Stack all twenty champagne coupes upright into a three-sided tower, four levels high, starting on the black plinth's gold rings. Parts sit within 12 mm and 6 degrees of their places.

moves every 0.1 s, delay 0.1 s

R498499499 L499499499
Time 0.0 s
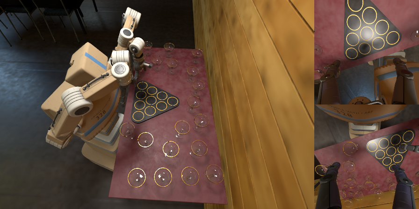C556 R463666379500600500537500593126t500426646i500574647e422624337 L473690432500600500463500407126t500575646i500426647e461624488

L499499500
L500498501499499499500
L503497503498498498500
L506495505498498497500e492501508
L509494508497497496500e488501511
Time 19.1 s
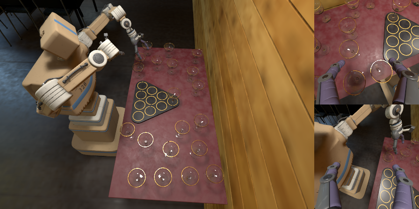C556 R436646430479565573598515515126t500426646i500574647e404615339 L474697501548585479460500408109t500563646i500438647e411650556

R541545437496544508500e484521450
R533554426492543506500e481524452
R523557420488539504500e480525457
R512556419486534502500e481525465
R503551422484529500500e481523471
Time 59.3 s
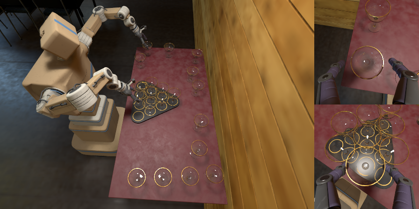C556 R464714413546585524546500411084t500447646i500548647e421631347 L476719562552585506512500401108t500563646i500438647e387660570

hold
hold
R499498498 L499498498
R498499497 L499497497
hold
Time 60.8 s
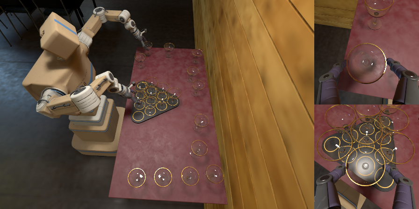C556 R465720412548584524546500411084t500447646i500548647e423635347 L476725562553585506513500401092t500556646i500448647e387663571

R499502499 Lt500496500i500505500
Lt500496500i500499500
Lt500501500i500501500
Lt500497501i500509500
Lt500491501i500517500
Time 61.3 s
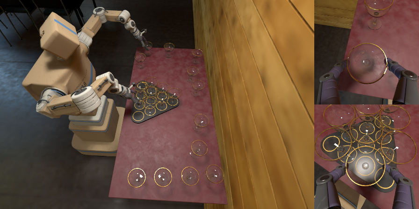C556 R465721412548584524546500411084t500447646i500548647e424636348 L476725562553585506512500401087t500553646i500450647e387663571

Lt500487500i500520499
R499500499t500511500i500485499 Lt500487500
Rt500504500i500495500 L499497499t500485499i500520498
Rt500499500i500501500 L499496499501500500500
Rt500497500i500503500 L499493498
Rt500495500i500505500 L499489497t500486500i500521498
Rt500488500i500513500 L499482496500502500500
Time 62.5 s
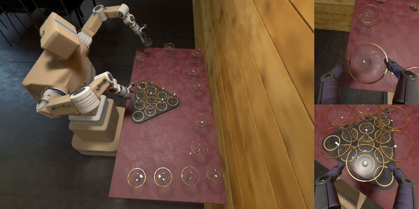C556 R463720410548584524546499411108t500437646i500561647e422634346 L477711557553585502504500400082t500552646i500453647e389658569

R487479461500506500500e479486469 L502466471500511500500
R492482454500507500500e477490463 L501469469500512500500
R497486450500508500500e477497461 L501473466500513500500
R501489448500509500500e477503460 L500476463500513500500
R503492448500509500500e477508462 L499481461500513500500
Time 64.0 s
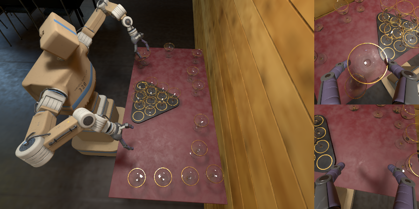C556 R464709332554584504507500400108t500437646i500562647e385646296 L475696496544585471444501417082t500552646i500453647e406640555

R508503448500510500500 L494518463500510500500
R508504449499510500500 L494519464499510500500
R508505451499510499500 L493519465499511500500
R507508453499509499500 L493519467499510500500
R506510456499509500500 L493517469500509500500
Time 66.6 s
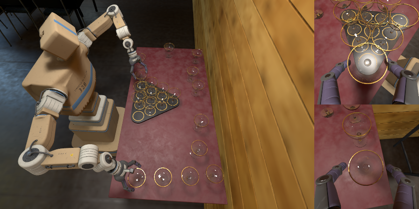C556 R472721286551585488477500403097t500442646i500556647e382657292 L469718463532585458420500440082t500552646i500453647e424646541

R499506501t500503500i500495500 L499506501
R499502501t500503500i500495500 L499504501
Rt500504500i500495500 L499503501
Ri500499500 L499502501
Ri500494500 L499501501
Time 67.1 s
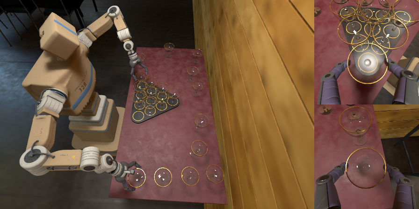C556 R472725285552585488477500403088t500446646i500550646e382658291 L469722463532585457420500440082t500552646i500453647e424647541

Rt500507500i500486500
R499499501t500512500i500479499
Rt500513500
Rt500515500i500479498
Lt500488500i500518499
R499498501 Lt500495500i500507500
R499497501499500500500 Lt500501500i500499500
R499494501 Lt500503500i500497500
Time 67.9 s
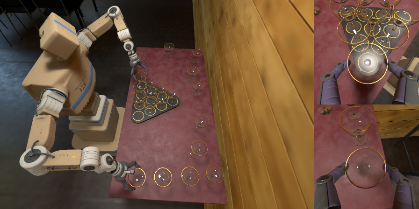C556 R472725286551585488477500403084t500447646i500548646e382658291 L469722463532585457420500440083t500552646i500452647e424647541

R499489502 L499500501t500505500i500496500
R499481505500498499500 Lt500513500i500486500
R498475508500497500500 Lt500509500i500488500
R497470516500494500500 L496494505t500504500
R496469525500491500500 L494488511499499500500t500499500
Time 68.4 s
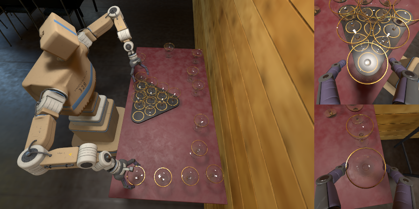C556 R472717288552585489481500402084t500447646i500548646e381657292 L469722463532585458420500440108t500564646i500439647e424647541

R496472535500489500500 L494483520499498500500
R496479541500489500500 L496480530500496500500
R497488544500488500500 L505480539500493500500
R497495545500487500500 L515482545500491500500
R496500545500487501500 L522487548500489500500
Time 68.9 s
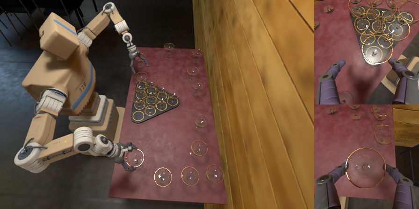C556 R470707308553585500501499400084t500447646i500548646e382652293 L469713478536584459425500434108t500563646i500438647e415646551

R496502546501487500500 L526490548500488500500e487502512
R496502547501487500500 L529493547499487499500e492503507
R496502546500486500500 L531495545499487498500e495503505
R496503545500486500500 L531497545499487497500
R496503544501487500500e515493509 L531497544499487497500
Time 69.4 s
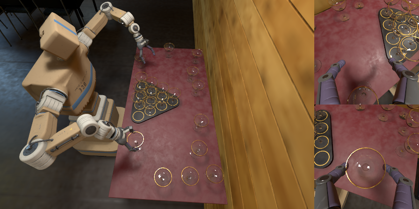C556 R469709333551585513526499403084t500447646i500548646e387650295 L485709504545583467442499419108t500563646i500438647e408648557

R496503544501487500500e516491511 L531499544499487497500
R496502544501486500500 L531500544500487497500
R495503545500486500500 L531501544500486496500
R495503546500486500500 L532502544499485495500
R495502546501486500500 L531505544499485496500
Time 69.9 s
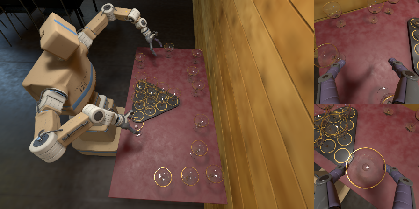C556 R467712358546585525549499413084t500447646i500548646e396646301 L503710528556580477464499407108t500563646i500438647e409651557

R496502544501487500500 L531507543499486496500
R496502542501487500500 L530509540500486496500
R495502542501487500500e521494521 L529511538501486496500
R496501534500490500500 L523511529501489496500
R496500525500492500500 L518510522500492497500
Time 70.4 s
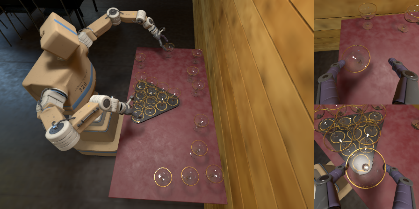C556 R465714382539585536569499427084t500447646i500548646e407643311 L520715551564576492488499401108t500563646i500438647e418655552

R497500516501495500500 L512507514500495498500
R498499509501497500500 L506503506501497498500
L501500501501498499500
R499498500
hold
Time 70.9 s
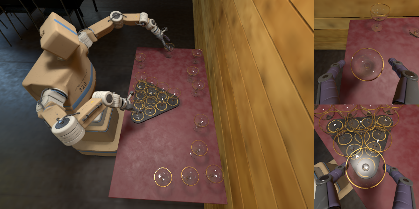C556 R464714389536585539574500432084t500447646i500548646e411642316 L525719557567574496495500400108t500563646i500438647e423659548

hold
hold
hold
R498499499
R498499497 L498498497
hold
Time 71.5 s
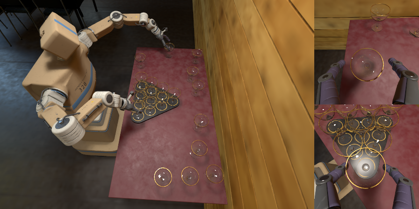C556 R464714389536585539573500432084t500447646i500548646e412642316 L525719557567574497495500400108t500563646i500438647e423659548

R499499498 L498497498
hold
hold
R500503500 L499503499t500494500i500505500
R501507500 L499509499
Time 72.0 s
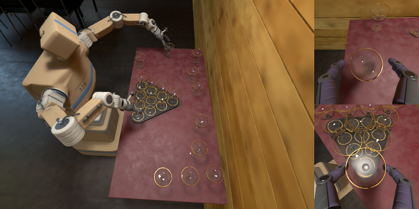C556 R464715388536585539573500432084t500447646i500548646e411643315 L525719556567574497495500400108t500563646i500438647e423659548

R501510500 L499512499i500505500
R501509499 L499510499i500505500
R500508499 L498507499t500499500i500505500
R499506499 L498504499t500498500i500505500
R499504499 L498502499t500497500i500505500
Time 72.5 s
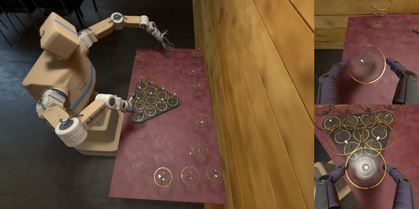C556 R465720389536585539573500432084t500447646i500548646e413646316 L525724556567574497495500400094t500557646i500446647e423662548

R499503499 Lt500496500i500505500
R499502499 Li500500501
Lt500497500i500499500
Lt500498500i500506500
R499501499 Lt500494501i500514500
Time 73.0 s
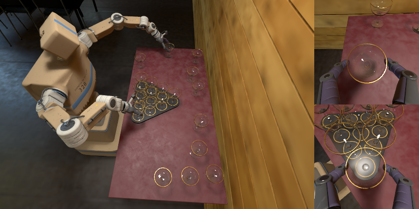C556 R465722389536585539573500432084t500447646i500548646e414647315 L525725556567574497495500400088t500552646i500448647e423663548

Lt500489501i500521499
Lt500487500
Rt500511500i500484499 Lt500486499i500520498
Rt500504500i500494500 L499497498
R499501499500500500500t500499500i500501500 L498496499t500487500i500521498
Rt500497500i500503500 L498492499
Rt500495500i500505500 L498486498
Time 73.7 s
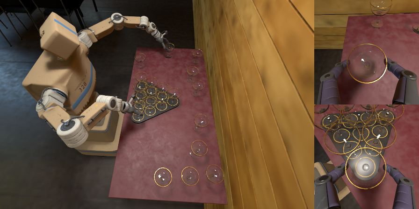C556 R466722389536585539573500432087t500446646i500550646e414647315 L525725557567575497495500400083t500551646i500451647e423663548

Rt500488500i500514500 L497478494
R498497499t500492500i500511500 L495472489
R495493495t500497500 L492468479
R493488489i500501500 L490466469
R492482480501502500500 L488469462
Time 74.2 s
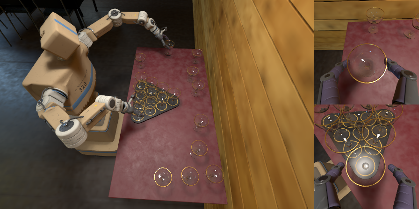C556 R465721387536585539573500432108t500437646i500562647e413647315 L523712550567574497495500400084t500551646i500451647e421656549

R493478472501505499500 L487474457
R498478463501508499500 L487478453
R505480456501511499500 L487481452
R511485453501513498500e476502482 L487484452
R515489452501515498500e480503486 L486485451e506486485
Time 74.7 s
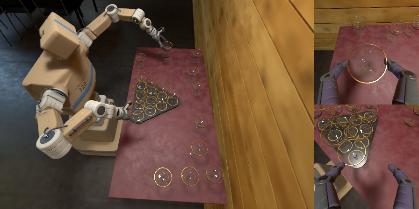C556 R465711369543583535564500423108t500437646i500562647e400646304 L517701526567574497495500400083t500551646i500451647e418648549

R517493453501515498500e485506489 L486486451e508485482
R519495454501515498500 L487487451e510486479
R521497454501515498500 L487488451500501500500
R521498455500515498500 L487489451
R521500456500514497500 L487489452
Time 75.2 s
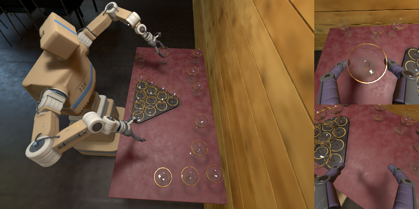C556 R475708343553581524540501408108t500437646i500562647e391649298 L510695500567574497495501400083t500551646i500451647e422640539

R522501456500515497500 L487488452
R522502457500515497500 L487489452
R523502457500515497500 L487490452
R522504457500514497500 L487490452
R522504458499514497500 L486491452e504488458
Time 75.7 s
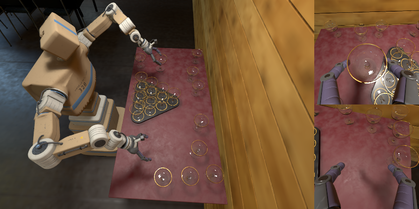C556 R488710318562578510514501401108t500437646i500562647e392652297 L504690473567574497495500400083t500551646i500451647e427634522

R523505458499514497500 L486493451e499485455
R523506459499514497500 L486495453e498489455
R522508461499514497500 L487496455e498495457
R521510465499513498500 L487498458e496496459
R518509472499511498500 L488500465e494496464
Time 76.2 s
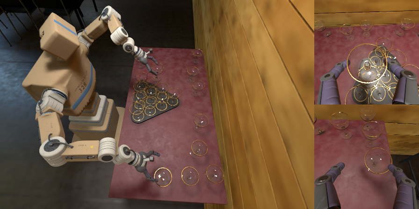C556 R500715295565576493489501401108t500437646i500562647e399655300 L497687447567574497495500400083t500551646i500451647e427627499

R513507480499508498500 L491499474e494498472
R508505489499505498500 L494499484
R504502496 L496499492
R501500499500501499500
hold
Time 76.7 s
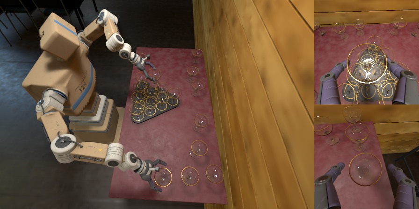C556 R506719286565575486479500402108t500437646i500562647e405658304 L494688436567574497495500400083t500551646i500451647e424626486

hold
hold
hold
hold
R498497503 L499499503
hold
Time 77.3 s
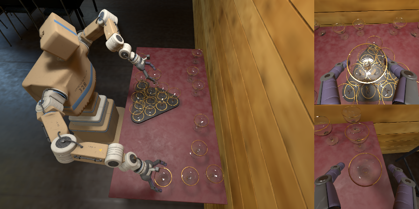C556 R506719286565574486478501402108t500437646i500562647e405658304 L494688436567574497495500400083t500551646i500451647e424626486

R499497503 L499499503
hold
hold
R498504501499501500500t500503500i500497500 L499502501
R498509501t500505500i500495500 L500506501499500500500
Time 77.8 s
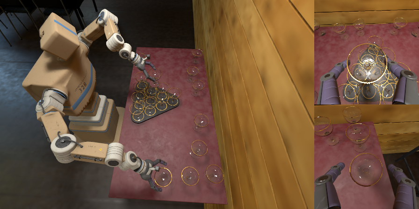C556 R506719286565574486478500402108t500437646i500562647e405658304 L494688437567574497495500400083t500551646i500451647e425626487

R498511501t500505500i500495500 L500509501
R498510500i500495500 L500509501
R498508501t500502500i500495500 L499507501
R498505501t500502500i500495500 L499505501
Rt500503500i500495500 L499504501
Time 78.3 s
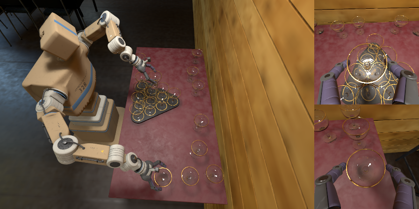C556 R506725286565574485477500403094t500443646i500554646e406660303 L494693436567574496495500400083t500551646i500451647e426628487

R499499501t500503500i500495500 L499503501
Rt500504500i500495500 L498501501
Rt500504500i500495500 L498500502
Rt500501500i500499500
Rt500504501i500492501
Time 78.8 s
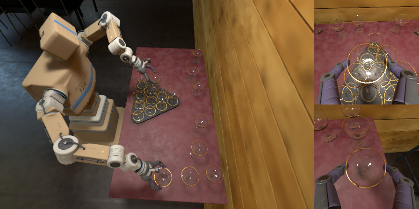C556 R506726286565574485477500403086t500447646i500549646e406661303 L494695437567574496494500400083t500551646i500451647e427629487

Rt500509501i500485500 L499498501
Rt500513501i500479499
R498497501t500513500 Lt500490500i500516499
R498492502t500514500i500479498 Lt500497500i500505500
R498486503 Lt500501500i500499500
R498477507500499500500 Lt500503500i500497500
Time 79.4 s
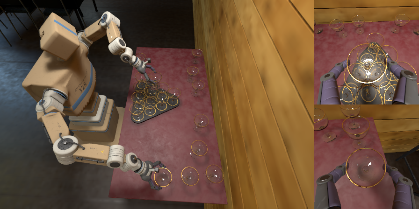C556 R506725286565574485477500403083t500448646i500548647e405661303 L494695436567574496495500400084t500552646i500451647e427629487

R496470512 Lt500505500i500495500
R493467523500498500500 Lt500511500i500487500
R491465533500498500500e497479503 L498499501t500508500i500490500
R490469541500497500500 L494495502
R488473547500497500500 L488491504
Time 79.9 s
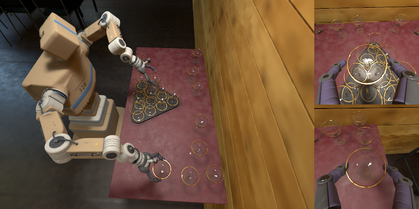C556 R504710296566574486480500402083t500448646i500548647e402653303 L494695436567574496495500400106t500562646i500439647e427629487

R487479549500497501500 L482487508500501501500
R487480551500496501500 L477485513501502503500e490484514
R487483552500496500500 L475486523501504504500e487481524
R487486551500497500500 L474490531500505506500e489485536
R487487553500496501500 L476496538500506508500
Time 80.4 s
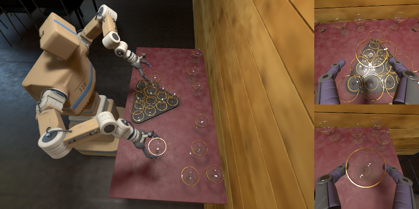C556 R498699321567574490486499401083t500448646i500548647e402645306 L485689442565576495491500400108t500563646i500438647e423622495

R487487552500496501500 L481501540501507508500
R487488552501496500500 L485506542502507508500
R487489553501496500500 L487510543502507508500
R487490552500496500500e513484526 L489513542502507508500
R487490551500496500500e513483529 L490515541502507508500
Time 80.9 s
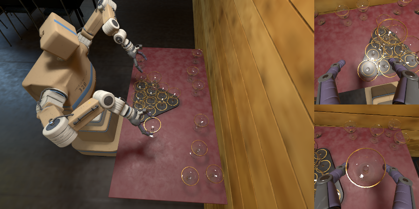C556 R491694350567574495493500400083t500448646i500548647e408638315 L475691463553584488479500402108t500563646i500438647e419622521

R487491552500496501500e513485531 L491516541502507507500
R487492551500496501500e510482535 L491516539502507507500
R486492552500496500500e506479538 L491517540502507507500
R486492552500496500500e506483538 L491517540503507506500
R486493551500496500500e508490538 L491517539503507506500
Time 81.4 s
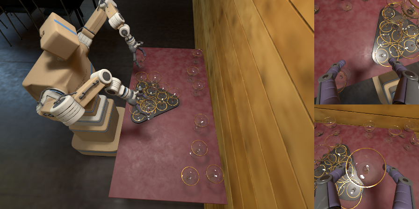C556 R485690378567574499500499400083t500448646i500548647e413627333 L470700485539591485465499406108t500563646i500438647e414630541

R487494550501496500500e506491538 L491517538503507507500
R486495551501495500500e499487542 L491517538503507506500
R486496550501496500500e497489542 L492517538504506506500
R486497548500496500500 L492516537504506506500
R487499543500496500500 L493514533503506505500
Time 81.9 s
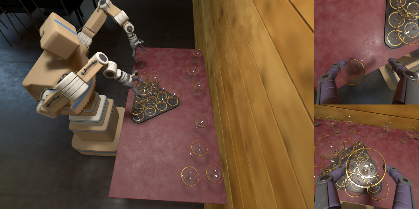C556 R478688406567574505507500400083t500448646i500548647e414620355 L466711507526595486453500412108t500563646i500438647e408639553

R488500537501497500500 L494512528503506504500
R490500528501498500500 L495509521503504503500
R493499517 L497505512502502502500
R496499508500499500500 L498502506502501501500
hold
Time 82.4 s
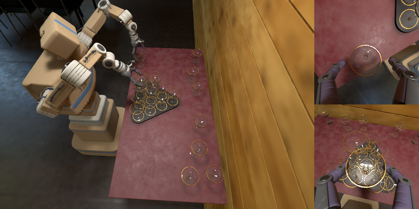C556 R473688425566575508512500401083t500448646i500548647e413620370 L463718521518598488446499416108t500563646i500438647e405643557

R499498500 L499498500
R499498499 L499498499500500500500
hold
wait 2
R499499498 L499498498
R499499497 L499497497
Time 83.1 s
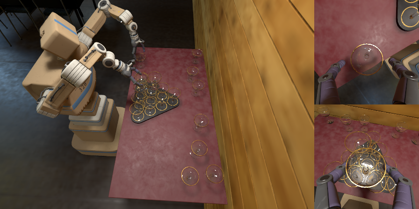C556 R473688426566575508512500401083t500448646i500548647e413620371 L463718522518598488446500416108t500563646i500438647e405643557

hold
hold
hold
R499502498500500499500 L498504500t500494500i500504500
R499506498 L498510500
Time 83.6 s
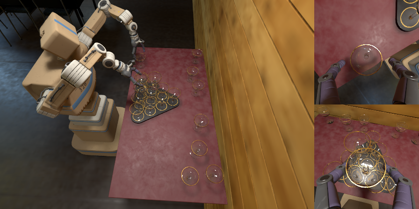C556 R473688425566575508512500401083t500448646i500548647e413620370 L463718521518598489446500416108t500563646i500438647e405643557

R499508499 L498513500i500504500
R499508499 L499513500t500498500i500505500
R499507499 L499510499
R499505499 L499506499t500498500i500505500
R498504499 Lt500497500i500505500
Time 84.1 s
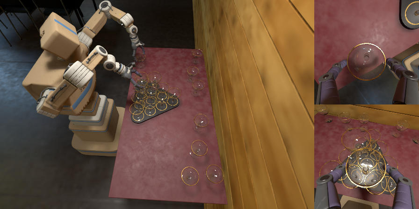C556 R473693425567574508512499401083t500448646i500548647e415622371 L463724521517598489446500416095t500557646i500445647e406646558

R498502499 Lt500497500i500505500
R499501499 Lt500497500i500499500
Lt500497500i500499500
R499500498 Lt500501500i500502500
Lt500496500i500510500
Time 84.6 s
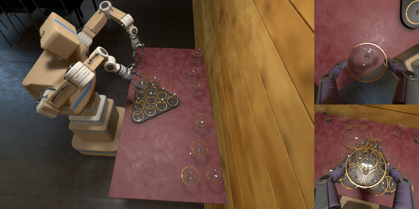C556 R473695425567574508512499401083t500448646i500548647e416623371 L463725521518598488446500416089t500553646i500447647e406647558

R498498499 Lt500491501i500518500
Lt500487500i500520499
hold
Lt500485500i500520499
R499499499t500507500i500489500
Rt500499500i500500501
Rt500498500i500502500 L499496499i500521499
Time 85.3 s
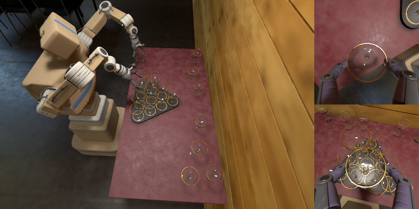C556 R473695425567574508512499401083t500448646i500548647e416623371 L463725521518598488446500416085t500552646i500451647e406647558

Rt500496500i500504500 L499492499e501494497
Rt500490500i500511500 L499486498
Ri500512500 L498480497
R498495498501500500500i500509499 L497475495500501500500
R497488498t500499500 L497470492500502500500
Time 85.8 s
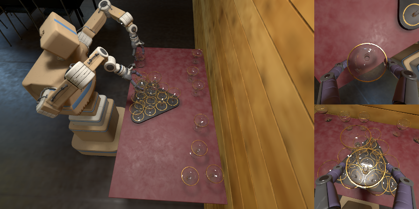C556 R473695425567574508512499401103t500438646i500558648e416623371 L463720521518598489446500416085t500552646i500451647e405644558

R498479497501500499500 L497473490500503500500
R502472495 L496481490
R506471493500500499500 L497489492500502500500
R510477493500500499500 L498494493500502500500
R511484493 L498497495500502500500
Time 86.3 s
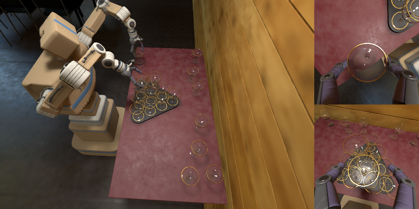C556 R474684423567573509512500401108t500437646i500562646e413619367 L461710517517598488442500418085t500552646i500451647e405639555

R510492494 L498498496500502500500
R509497495 L497499495500502500500
R508501496 L497501494500503500500
R507503497 L497502495
R505503498 L498502495500502500500
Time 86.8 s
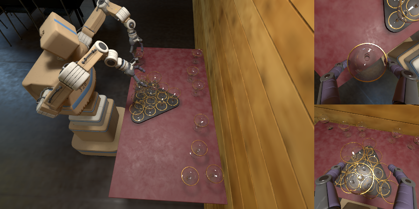C556 R480681420568573509512500401108t500437646i500562646e413619366 L461710514517598487439500421085t500552646i500451647e406639555

R502501498
R500500498 L498499498
hold
L499498499
hold
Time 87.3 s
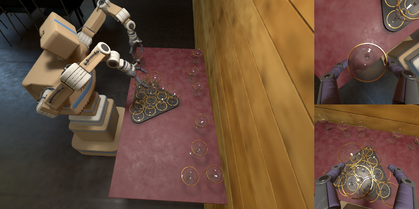C556 R482682420568573509512500401108t500437646i500562646e414620365 L460711513516598487437500422085t500552646i500451647e406639555

B502499500
B507497500
B515494500
B523491500
B529489501
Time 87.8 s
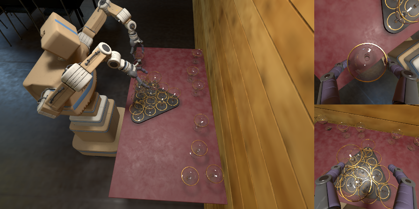C556 R484682419568573509512500401108t500437646i500562646e417620364 L463711512516598486437500422085t500552646i500451647e409639553

B536487501
B539485500
B542484500
B543483501
B542484501
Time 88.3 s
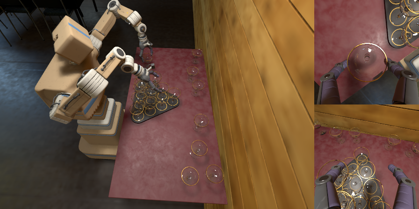C556 R504682410568573509513500401108t500437646i500562646e436620356 L482711504516598487437500422085t500552646i500451647e428639545

B540485500
B536486500
B531488500
B524491500
B516494500
